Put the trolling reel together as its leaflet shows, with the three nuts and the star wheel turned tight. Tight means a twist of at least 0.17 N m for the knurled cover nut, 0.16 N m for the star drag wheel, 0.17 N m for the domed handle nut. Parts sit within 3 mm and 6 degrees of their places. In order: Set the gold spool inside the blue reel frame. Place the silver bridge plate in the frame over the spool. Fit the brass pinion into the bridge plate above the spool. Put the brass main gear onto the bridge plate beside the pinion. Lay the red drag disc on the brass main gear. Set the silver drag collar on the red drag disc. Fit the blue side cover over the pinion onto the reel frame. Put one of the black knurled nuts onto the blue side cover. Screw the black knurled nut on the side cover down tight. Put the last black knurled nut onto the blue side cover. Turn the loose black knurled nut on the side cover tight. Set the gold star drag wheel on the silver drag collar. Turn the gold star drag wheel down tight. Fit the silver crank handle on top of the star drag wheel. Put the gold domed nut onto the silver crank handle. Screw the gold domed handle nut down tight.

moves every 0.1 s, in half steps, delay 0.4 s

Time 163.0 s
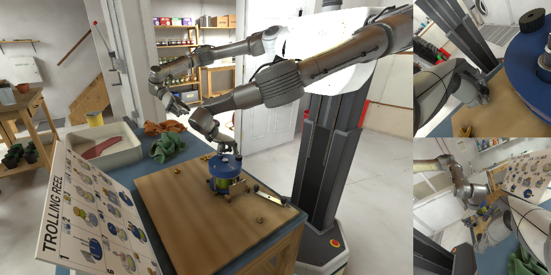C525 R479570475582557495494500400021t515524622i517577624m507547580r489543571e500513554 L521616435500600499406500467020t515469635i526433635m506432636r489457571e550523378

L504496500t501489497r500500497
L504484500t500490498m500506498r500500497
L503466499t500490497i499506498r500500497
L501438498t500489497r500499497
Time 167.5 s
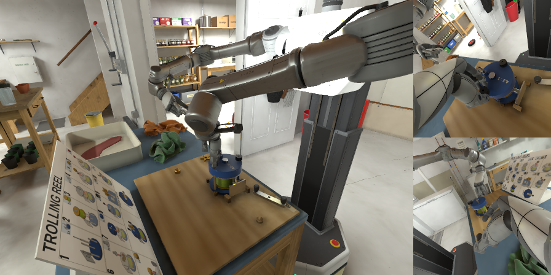C525 R479570475582557495494500400021t515524622i517577624m507547580r489543571e500513554 L506587390501600500494500400017t516467634i526434636m507433635r489453560e574501335

Lt500489497
Lt500489497
Lt500489497
Lt500489497
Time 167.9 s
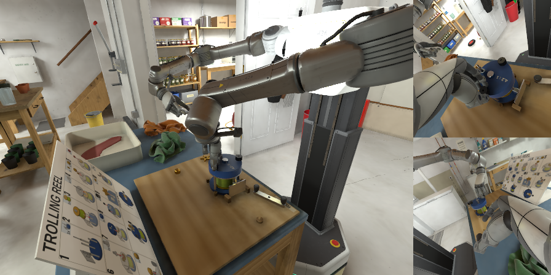C525 R479570475582557495494500400021t515524622i517577624m507547580r489543571e500513554 L506590390501600500494501400017t516467634i526434636m507433635r489453560e574503336

Lt500489497
L503500499500506500500t500489497
L503500499500538500500t500489497e470512530
L503500499499572502500t500489497
L500500500499592502500t500490497e436524571
L502500501500600500500t500490497
L502498501498602499500t500490498i498506498e439514584
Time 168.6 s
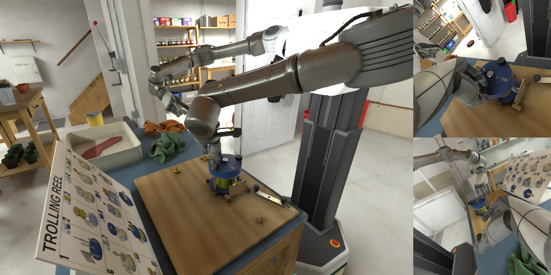C525 R479570475582557495494500400021t515524622i517577624m507547580r489543571e500513554 L506590390501600500488500401017t516467634i526434636m507433635r489453560e573503336

L503498499498602499500t500490498
L503500499497602501500t500490498e454502571
L502500501499602502500t500490497
L503498499500602500500t500490497e474494545
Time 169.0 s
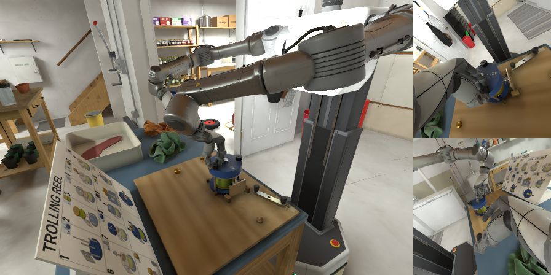C525 R479570475582557495494500400021t515524622i517577624m507547580r489543571e500513554 L506590390500600500421500439017t516466634i526433636m507433635r489453560e559507353

L503498499498600499500t500493498i499505498m500504498
L502498501497584501500t500497500i500502500m500501500
L502498501499560502500t500500501i500499500m500499500
L504498500500518500500t500501500e496498507
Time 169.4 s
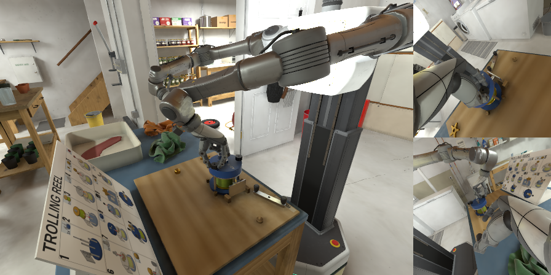C525 R479570475582557495494500400021t515524622i517577624m507547580r489543571e500513554 L506590390500600501401500511017t516466634i526433636m507433635r489453560e553506363

L504500497500476500500i500499500m500499500
L503500499500436500500t500501499i500499500
L503500499500408500500t500503500i500497500m500497500e504516497
L504498497500398500500t499504500i500495500m500496500r500501503
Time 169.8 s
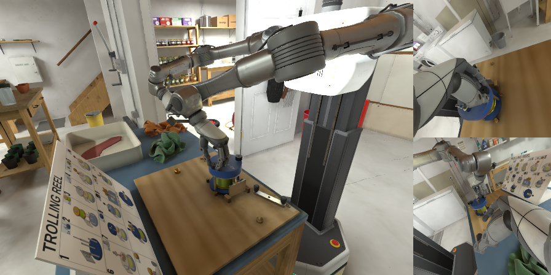C525 R479570475582557495494500400021t515524622i517577624m507547580r489543571e500513554 L506589390500600500415500552020t516467635i526432636m507431636r489453560e552505364

L505498498500396500500r500501506
L505498498500396500500e532508453
L504498497502394501500r500501506
L504498497502394501500i500501500r500502505e549496432
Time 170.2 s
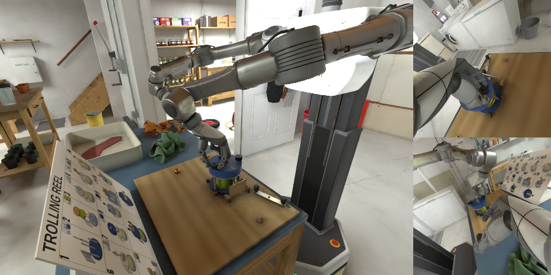C525 R479570475582557495494500400021t515524622i517577624m507547580r489543571e500513554 L505590390500600500400500502024t515470634i526430636m507429636r489453560e553506364

L505498498502396501500r500502504
L505496498502396501500e565484427
L505496498501396503500t500498500i500503500m500502500r500500501
L504496500501406503500t501495500i500507500m500506500r500500501e555464447
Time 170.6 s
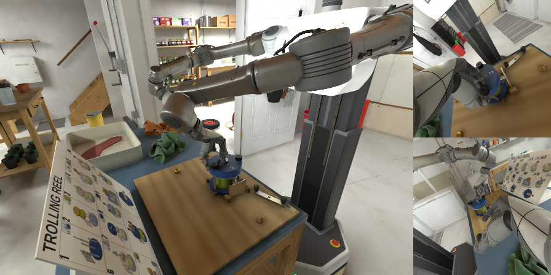C525 R479570475582557495494500400021t515524622i517577624m507547580r489543571e500513555 L505590390500600499428500430029t515472634i526426636m507426636r489455568e559508353

L506498501504422502500t501495500
L504498500504454502500t501495500i500505500m500506500
Lt500498500i499503499m500501499
L503498499501498503500t500496499i499504499m500503499r500500499
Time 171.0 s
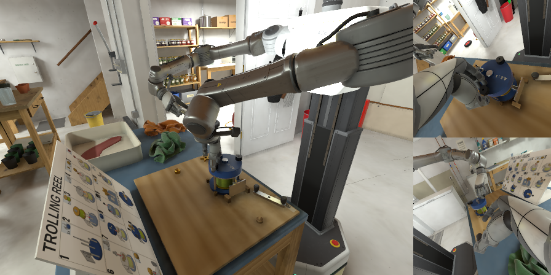C525 R479570475582557495494500400021t515524622i517577624m507547580r489543571e500512554 L506590390501600498498498400027t515471634i526429636m507427636r489456571e573503337

Lt501491497i499506498m500505498r500500497
Lt501490497
L503498499500506500500t500493498i499505498m500504498r500500497
L503498499500532500500t500493498r500500497e481524515
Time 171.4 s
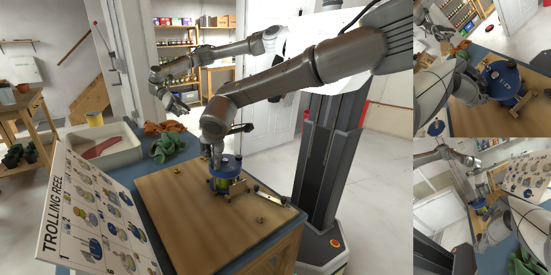C525 R479570475582557495494500400021t515524622i517577624m507547580r489543571e500513554 L506590390501600500526500403019t515468635i526433636m507431636r489456571e578497332

L503498499500560500500t500493498r500500497
L501498498500582500500t500493498i499506498r500500497
L501498498500596500500t500491497m499504498r500499497e434538566
L502498501500600500500t500491497i499507498m499505498r500499497
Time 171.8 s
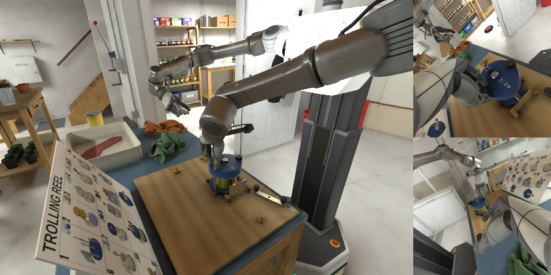C525 R479570475582557495494500400021t515524622i517577624m507547580r489543571e500513554 L506590390500600500521500402018t516467634i526433636m507432635r489456568e578498332

L502498501498600499500t500491498r500499497e430516584
L502498501498602499500t500491498
L502496501497602501500t500491497r500499498e440506582
L503498499497602501500t500491497
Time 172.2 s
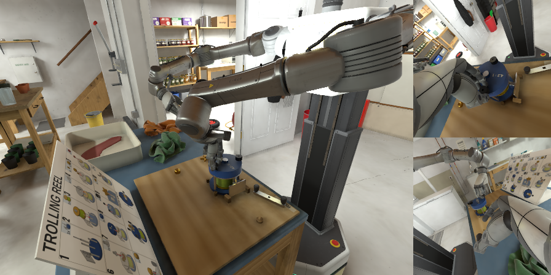C525 R479570475582557495494500400021t515524622i517577624m507547580r489543571e500513555 L506590390500600501459500409017t516466634i526433636m507432635r489456564e570505340

L503498499497602501500t500491497r500499499e465500558
L503496499498602499500t500491498r500499499
L503496499497598501500t500493499i499505499m500503499e479486534
L502498501497582501500t500497500i500502500m500501500
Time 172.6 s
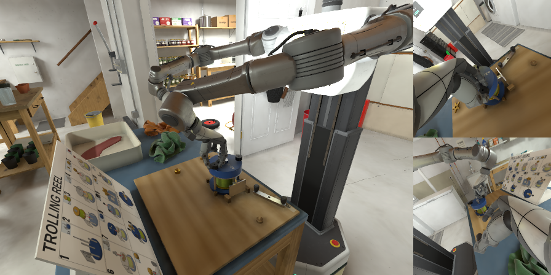C525 R479570475582557495494500400021t515524622i517577624m507547580r489543571e500513554 L506590390500600501407500463017t516466634i526434635m506432635r489455561e557508356

L504498500497560501500t500500499i500499500m500499500r500501501
L504498500498520499500
L503498499498480499500t500501500i500499500m500499500
L503498499500442500500t500501500i500499500m500499500
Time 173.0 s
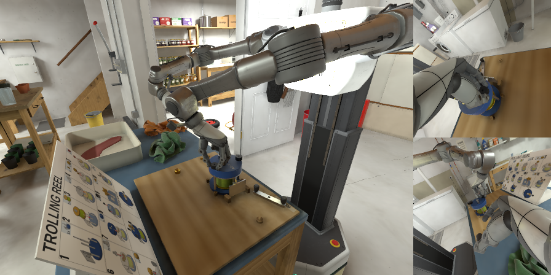C525 R479570475582557495494500400021t515524622i517577624m507547580r489543571e500513554 L506590390500600501406500535017t516467634i526434636m506432635r489454560e553506364

L503498499499418502500t500503500i500497500m500497500e504514497
L504498497499408502500i500496500m500497500
L504498497502406501500t500501500
L505498498502406501500i500497500m500498500r500501504e519508465
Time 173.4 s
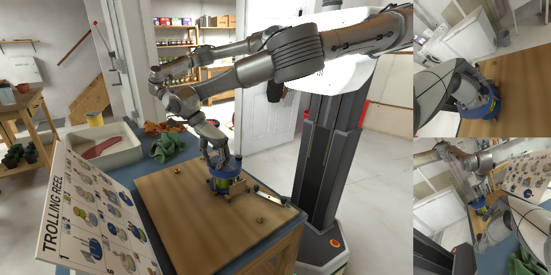C525 R479570475582557495494500400021t515524622i517577624m507547580r489543571e500513554 L506590390501600500408501539021t515468634i526432636m506431635r489455561e552505365

L505498498502406501500t500500501i499498500r500501506
L505498498502406501500t500501501r500502507
L504498497502406501500m501500500r500501506e549498437
L504498497502406501500t500501500
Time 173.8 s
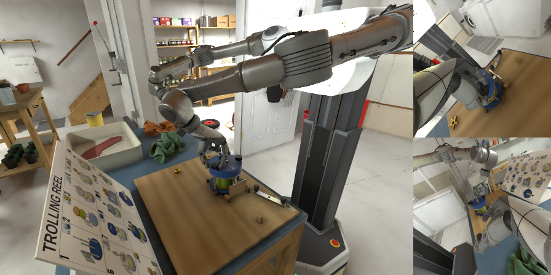C525 R479570475582557495494500400021t515524622i517577624m507547580r489543571e500513554 L505590390500600499404500471026t515471634i527428636m506428635r489455561e555508360

L504498500502406501500t500497500i500503500m501502500r500500503e555486438
L504498500502412501500t501494500i500506500m500505500
L504496500503422504500i500506500
L505498498503452504500t501495500i500506500m500505500e526484475
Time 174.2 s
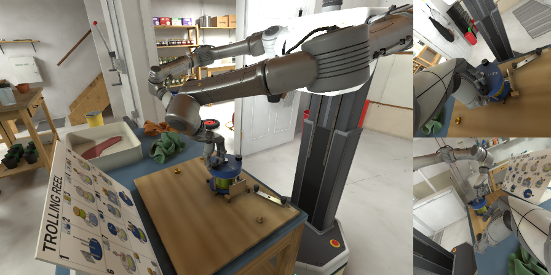C525 R479570475582557495494500400021t515524622i517577624m507547580r489543571e500513555 L506590390500600499446499416028t515471634i526427636m507427635r489457569e563507347

Lt500498499i500502499m500501499
L502498501t500494498i499504498m500503498r500500498
Lt501490497i499505498m499505498r500500497
L503498499500506500500t501488496i499506498r500500497
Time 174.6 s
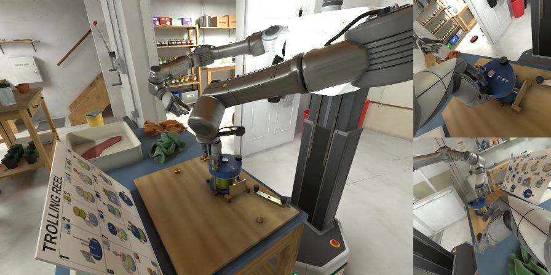C525 R479570475582557495494500400021t515524622i517577624m507547580r489543571e500513555 L506590390500600500506500400019t516467635i526432636m507431636r489457571e576501334

L503496499500540500500t501488497r500500497
L503498499500576500500t501489497r500500497
L502498501500596500500t500490497i499507498m500505498r500500497e435530569
L502498501500604500500t500490497r500500497
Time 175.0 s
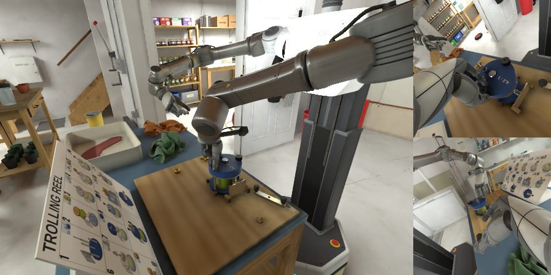C525 R479570475582557495494500400021t515524622i517577624m507547580r489543571e500513555 L506590390500600500505500400017t516466634i526432635m506432635r489457569e576501334

L502498501498608499500t500490497r500499497e429512590
L502496501498608499500t500490497r500499497
L504496500498608499500t500490497r500499497e448504579
L504498500497608501500t500490497r500499498
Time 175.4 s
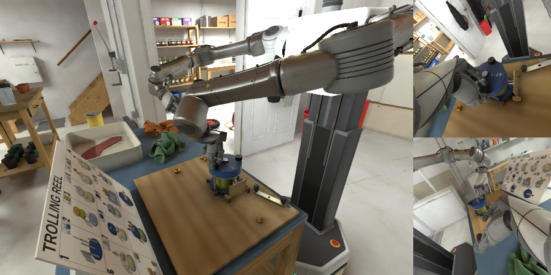C525 R479570475582557495494500400021t515524622i517577624m507547580r489543571e500513555 L506590390500600501451500413017t516465634i526432635m506432635r489457566e568506342

L503498499497608501500t500489497e471496550
L503496499497604501500t500492498i499504499m500503499
L504496500497588501500t500497500i500501500m500501500e484488523
L503498499497562501500t500501500i500499500m500499500
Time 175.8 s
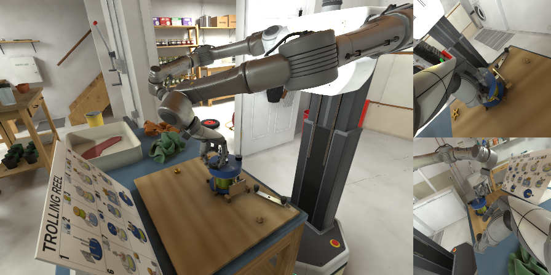C525 R479570475582557495494500400021t515524622i517577624m507547580r489543571e500513554 L506590390500600501403500475017t516466634i526433635m506432635r489455562e556508358

L503498499498520499500
L503498499498476499500i500499500m500499500
L503498499500436500500t500501500i500499500m500499500
L504498497499408502500t500503500i500497500m500497500e506516492
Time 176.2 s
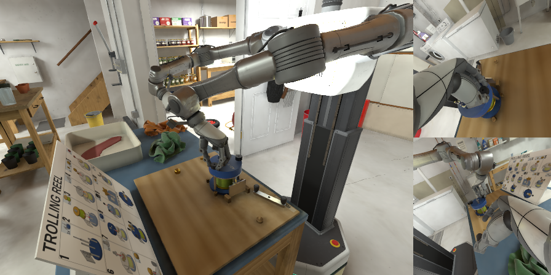C525 R479570475582557495494500400021t515524622i517577624m507547580r489543571e500513555 L506590390500600501411500545018t516467634i526433636m506432635r489455561e552506364

L504500497500396500500t499504500i500496500m500496500
L505498498502392501500t500502500e519510465
L505498498502392501500t500501500m500499500r500501505
L505498498502392501500r500502507e541502438
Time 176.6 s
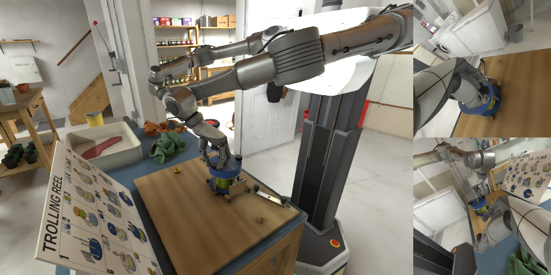C525 R479570475582557495494500400021t515524622i517577624m507547580r489543571e500513554 L505590390500600500402500519021t515468634i526431636m506430635r489455561e552507364

L505498498502392501500t500501500r500502507
L505496498502394501500m501500500r500500505e561492425
L505498498502394501500r500500503
L503496499501396503500t500498500i499502500m500501500r500500502e566474434
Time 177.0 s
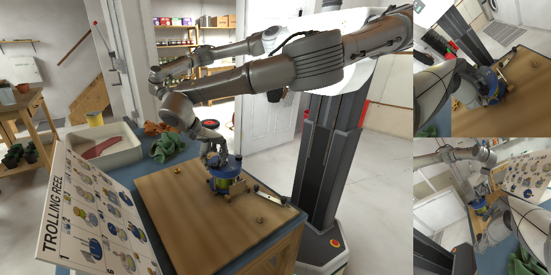C525 R479570475582557495494500400021t515524622i517577624m507547580r489543571e500513555 L506590390500600499418500442028t515471634i526427636m506427635r489456564e558508355

L504498500503406504500t501495500i499506500m500505500
L504496500503424504500r500500501e539462466
L504496500504456502500t501496500i500506500m500505500
L504498500504484502500t501496500i500500499m500500499
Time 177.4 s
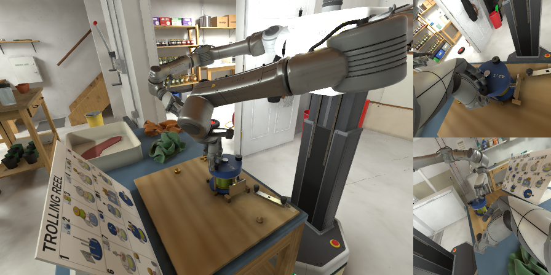C525 R479570475582557495494500400021t515524622i517577624m507547580r489543571e500513555 L506590390501600498485499401028t515472634i526427636m507427635r489457570e571505339

Lt500497499i500503499m500502499
Lt501493498i499504499m500503499r500500498
L503498499499506502500t501489496i499507498m500506498r500500497
L503498499497530501500t501490497r500500497
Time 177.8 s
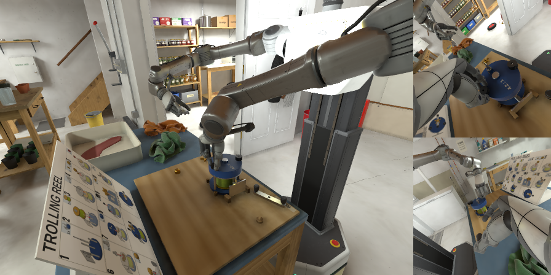C525 R479570475582557495494500400021t515524622i517577624m507547580r489543571e500512554 L506590390501600500530500405020t515468634i526432636m507431636r489457571e579497331

L503498499498560499500t501490497i499508498m500506498r500500497e469540527
L503498499500582500500t500490498r500500497
L502498501500596500500t500491497r500500497e436540562
L503498499501602498500t500490497r500500497
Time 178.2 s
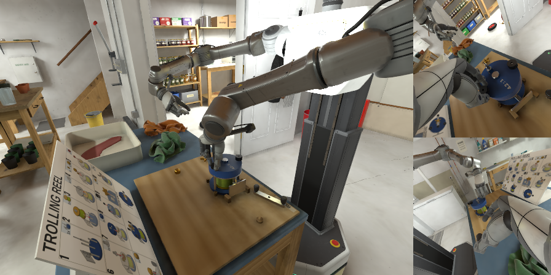C525 R479570475582557495494500400021t515524622i517577624m507547580r489543571e500512554 L506590390500600500526500403018t516466634i526432636m507431635r489457569e580498331

L503498499499604497500t500490497r500499497e427518587
L502500501498606499500t500490498r500499497
L502498501497606501500t500490497i499506498r500499497e442504583
L503498499497604501500t501490497r500499498
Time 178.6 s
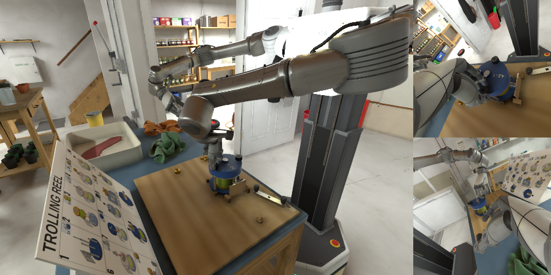C525 R479570475582557495494500400021t515524622i517577624m507547580r489543571e500513555 L506590390499600500463500407018t516466634i526433636m507432635r489457566e571506339

L503498499496604500500t501489497e459498565
L503498499496606500500t501489497r500498499
L503498499497602501500t500492498i499504499m500503499r500499499e479488534
L503498499497584501500t500497500i500501500m500501500r500501500
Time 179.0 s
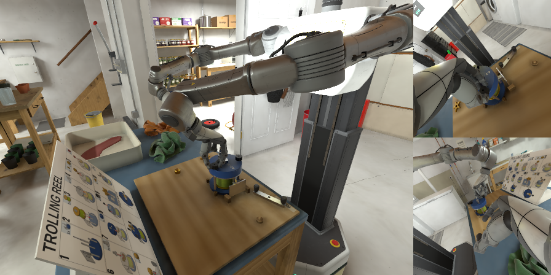C525 R479570475582557495494500400021t515524622i517577624m507547580r489543571e500513554 L506590390500600502408500461017t516466634i526433636m507432635r489456562e558509355

L503498499497560501500t500501500i500499500m500499500r500501501
L503498499499520502500
L503500499500478500500t500501500i500499500m500499500
L504500497500436500500i500499500m500499500e500514504
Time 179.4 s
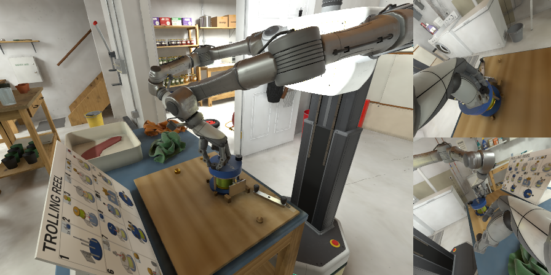C525 R479570475582557495494500400021t515524622i517577624m507547580r489543571e500513554 L506590390500600501407500536018t516467634i526433636m507432635r489454560e553507364

L504498497500406500500t500503500i500497500m500497500
L503498499500396500500i500497500m500496500e512516484
L505498498500394500500i500497500
L505498498502392501500i500497500r500501505e531506451
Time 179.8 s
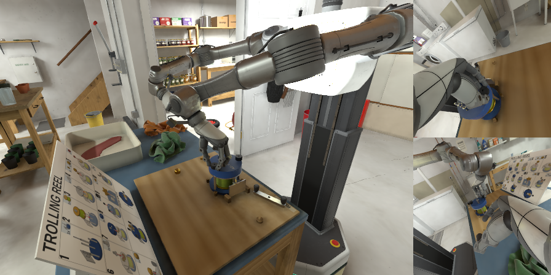C525 R479570475582557495494500400021t515524622i517577624m507547580r489543571e500513554 L506590390500600500408500539021t515469634i526432636m507431635r489455561e552506364

L505498498502392501500r500501506
L504496497502392501500i499499500r500502507e552498430
L504498497502394501500r500501505
L504498497502394501500e567488426
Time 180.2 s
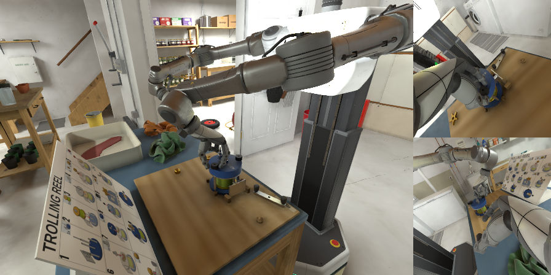C525 R479570475582557495494500400021t515524622i517577624m507547580r489543571e500513554 L506590390500600499407500463027t515471634i526429636m507427635r489455562e555509359

L504498500502396501500t500499500i500502500m500502500r500500502
L504496500503406504500t501496500i500505500m500505500e555468447
L506496501503422504500i500505500m500505500
L506496501504456502500t501496500i500506500m500505500
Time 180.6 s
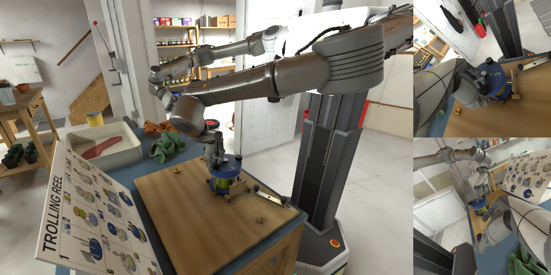C525 R479570475582557495494500400021t515524622i517577624m507547580r489543571e500512554 L506590390501600499462499407028t515471634i525427636m507426635r489457570e566507344

L504498500502484501500t500497501i500500499m500500499
L503498499t500501500i500502499m500502499
Lt500496499i500503499m500503499
L503498499502506501500t501492497i499506499m500506498r500500497
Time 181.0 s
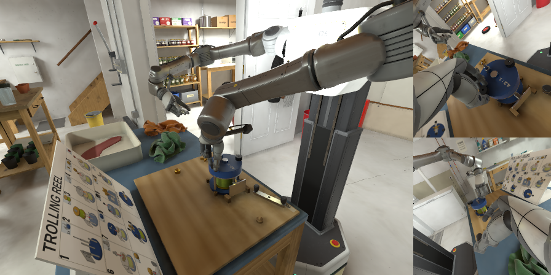C525 R479570475582557495494500400021t515524622i517577624m507547580r489543571e500513555 L506590390501600500526500403021t516468634i526431636m507431636r489457571e579499331

L503498499499532502500t501489497i499507499m499506498
L503498499499560502500t501490497r500500497e465540530
L501498498500582500500t501490497i499507498m500506498r500500497
L501500498501596498500t500490497m500506498r500500497e431536569
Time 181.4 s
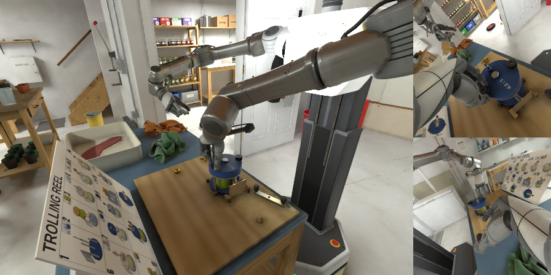C525 R479570475582557495494500400021t515524622i517577624m507547580r489543571e500513554 L506590390501600500527500404019t516467634i526432635m507431635r489457571e579498331

L502498501500602500500t500491498r500500497
L502498501498604499500t500491498r500499497e427516587
L503498499498604499500t500491497r500499497
L503498499497602501500t500490497r500499497e441508580
